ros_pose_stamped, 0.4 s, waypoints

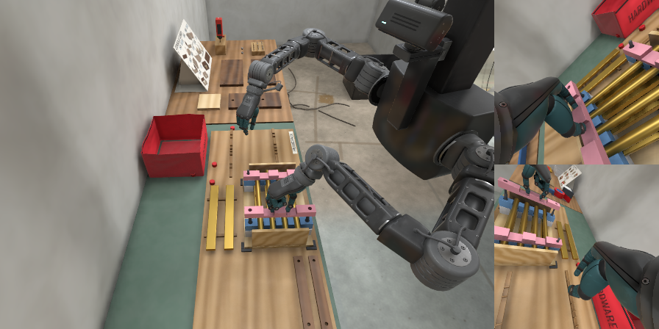R 516 -285 969, 1 0 -100, 77 64 0, 12, tips 15 28 124, 15 66 126, 7 44 74, -10 40 66. L 530 89 940, 5 17 -99, -97 26 0, 20, tips 14 -23 124, 15 -70 125, 7 -45 63, -10 -43 56. Base. Camera 780 605 1698, -19 -68 -70, -96 29 -1
right_pose: {position: {x: 0.5162, y: -0.2851, z: 0.9687}, orientation: {x: 0.423, y: 0.906, z: 0.000, w: 0.003}}
right_gripper: {position: 0.0119}
right_thumb: {thumb_x: 0.0148, thumb_y: 0.0278, thumb_z: 0.1243}
right_index: {index_x: 0.0148, index_y: 0.0657, index_z: 0.1257}
right_middle: {middle_x: 0.0066, middle_y: 0.0437, middle_z: 0.0744}
right_ring: {ring_x: -0.0098, ring_y: 0.0402, ring_z: 0.0658}
left_pose: {position: {x: 0.5300, y: 0.0895, z: 0.9402}, orientation: {x: -0.607, y: 0.790, z: 0.051, w: 0.070}}
left_gripper: {position: 0.0196}
left_thumb: {thumb_x: 0.0145, thumb_y: -0.0230, thumb_z: 0.1243}
left_index: {index_x: 0.0148, index_y: -0.0699, index_z: 0.1254}
left_middle: {middle_x: 0.0067, middle_y: -0.0453, middle_z: 0.0627}
left_ring: {ring_x: -0.0099, ring_y: -0.0427, ring_z: 0.0556}
base: {forward: 0.0000, left: 0.0000, turn_left: 0.000}

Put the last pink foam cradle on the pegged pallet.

right_pose: {position: {x: 0.5161, y: -0.2852, z: 0.9688}, orientation: {x: 0.423, y: 0.906, z: -0.001, w: 0.003}}
right_gripper: {position: 0.0116}
right_thumb: {thumb_x: 0.0150, thumb_y: 0.0276, thumb_z: 0.1243}
right_index: {index_x: 0.0146, index_y: 0.0654, index_z: 0.1257}
right_middle: {middle_x: 0.0066, middle_y: 0.0433, middle_z: 0.0742}
right_ring: {ring_x: -0.0097, ring_y: 0.0399, ring_z: 0.0658}
left_pose: {position: {x: 0.5298, y: 0.0892, z: 0.9057}, orientation: {x: -0.607, y: 0.791, z: 0.049, w: 0.060}}
left_gripper: {position: 0.0040}
left_thumb: {thumb_x: 0.0150, thumb_y: -0.0341, thumb_z: 0.1223}
left_index: {index_x: 0.0167, index_y: -0.0597, index_z: 0.1228}
left_middle: {middle_x: 0.0068, middle_y: -0.0445, middle_z: 0.0632}
left_ring: {ring_x: -0.0099, ring_y: -0.0427, ring_z: 0.0555}
base: {forward: 0.0000, left: 0.0000, turn_left: -0.001}
